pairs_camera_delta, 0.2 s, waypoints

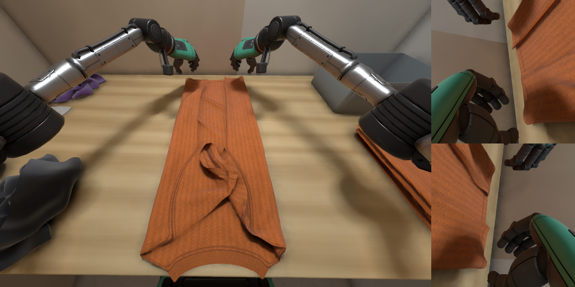R 113 -303 583, 19 10 98, -91 -37 21, 36, tips 15 21 124, 21 72 125, 4 72 125, -12 73 122, -28 75 109. L -120 -304 587, -19 8 98, -91 37 -21, 36, tips 15 -21 125, 21 -72 125, 4 -72 125, -12 -73 121, -27 -75 109. Base. Head 0 34. Camera 347, 0 -62 -78

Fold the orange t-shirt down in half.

R: position x=-1 y=-3 z=+20 rotation rx=+1.0 ry=-0.2 rz=-1.1 grip=+1 thumb thumb_x=+0 thumb_y=+0 thumb_z=+0 index index_x=+0 index_y=+0 index_z=+0 middle middle_x=+0 middle_y=+0 middle_z=+0 little little_x=+0 little_y=+0 little_z=+0 | L: position x=+0 y=+2 z=+11 rotation rx=+0.2 ry=+0.0 rz=+0.2 grip=+1 thumb thumb_x=+0 thumb_y=+0 thumb_z=+0 middle middle_x=+0 middle_y=+0 middle_z=+0 little little_x=+0 little_y=+0 little_z=+0 | base forward=+0 left=+0 turn_left=+0.0 | head pan=+0.2 tilt=-0.1
